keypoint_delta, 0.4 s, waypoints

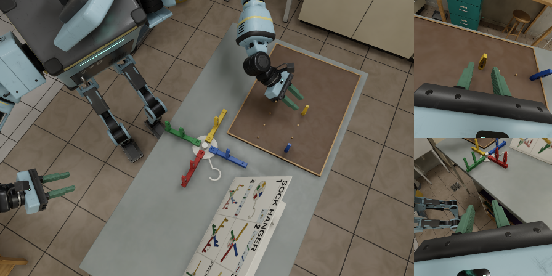R -446 887 238, 71 58 41, 50 0 -86, 37. L 288 989 552, 73 56 -39, -47 -1 -88, 37. Base. Camera 1058, -3 92 39, 100 4 0

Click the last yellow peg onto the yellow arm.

R500500500 L533526482
